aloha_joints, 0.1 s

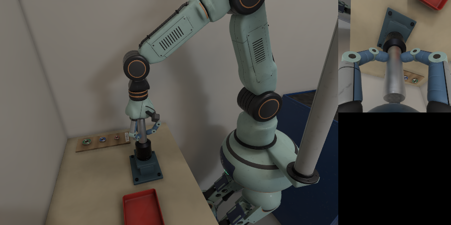R joints -5 9 110 -1 53 4, 416 36 165, 0 0 -100, 100 3 0, 24, tips 0 -20 132, 17 10 132, -17 10 131. Torso joints 263. Base. Camera 395 576 570, -12 -85 -51, -99 14 0
[-0.088, 0.152, 1.914, -0.021, 0.928, 0.075, 0.17, 0.000, -0.020, 0.132, 0.017, 0.010, 0.132, -0.017, 0.010, 0.131, 0.263, 0.000, 0.000, 0.000]

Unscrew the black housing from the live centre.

[-0.086, 0.148, 1.917, -0.021, 0.927, -0.450, 0.07, 0.000, -0.013, 0.127, 0.005, 0.002, 0.124, -0.006, 0.004, 0.124, 0.263, 0.000, 0.000, 0.000]
